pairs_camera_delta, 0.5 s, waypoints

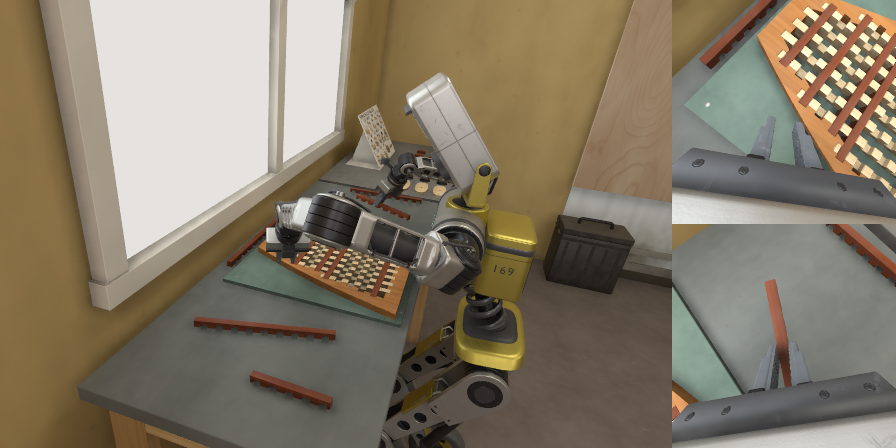R 163 -85 1604, -39 58 71, 69 -32 64, 15. L -138 95 1173, -15 57 81, 98 1 18, 25. Base. Camera 670, 8 -90 -42

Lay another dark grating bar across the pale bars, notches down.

R: position x=-105 y=+53 z=-136 rotation rx=+0.5 ry=+31.5 rz=+10.4 grip=-15 | L: position x=+20 y=+86 z=-177 rotation rx=+2.5 ry=-27.7 rz=-13.3 | base forward=+0 left=+0 turn_left=+0.0
